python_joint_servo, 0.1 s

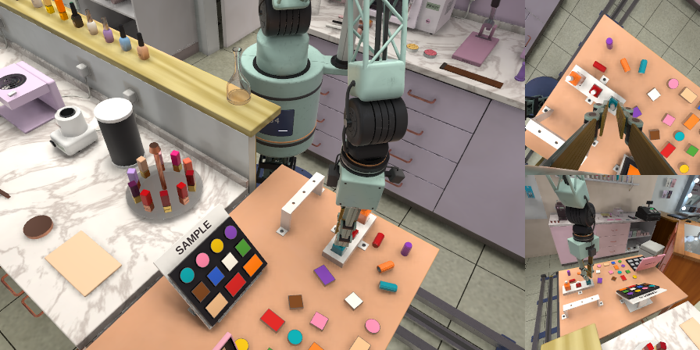R joints -19 36 117 0 27 -69, 664 223 90, 0 0 -100, 100 -2 0, 22. Torso joints 149. Base. Camera 1231 106 854, -68 -9 -72, -15 99 1
arm.servo_j([-0.338, 0.628, 2.040, -0.001, 0.476, -1.211])
arm.gripper.move(0.022)
torso.move(0.149)
base.move(0.000, 0.000, 0.000)

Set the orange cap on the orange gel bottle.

arm.servo_j([-0.346, 0.608, 2.032, -0.020, 0.506, -1.196])
arm.gripper.move(0.034)
